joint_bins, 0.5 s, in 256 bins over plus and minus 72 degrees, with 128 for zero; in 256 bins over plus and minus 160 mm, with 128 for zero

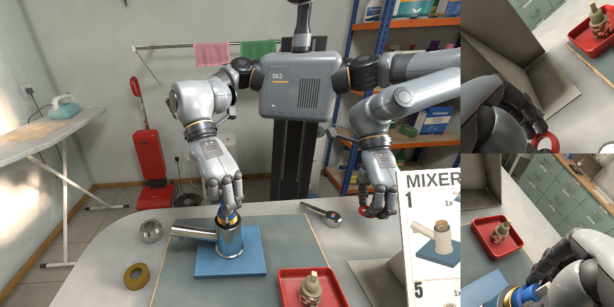R joints 61 45 -44 93 71 -67 6, 668 -67 160, 3 4 -100, 69 72 5, 15, tips 17 28 123, 25 60 125, 6 60 124, -14 42 56. L joints 73 86 -74 124 -123 74 -94, 499 223 87, -1 0 -100, -92 -39 0, 19, tips 17 -27 123, 25 -61 123, 6 -65 124, -13 -42 57. Torso joints 635. Base. Camera 985 70 453, -82 -33 -46, -35 94 -4

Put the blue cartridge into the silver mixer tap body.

126 127 127 128 127 130 127 2 128 128 128 128 128 128 128 128 128 128 128 128 128 128 128 128 128 128 128 13 128 128 128 128 128 128 128 128 128 128 128 128 128 128 128 128
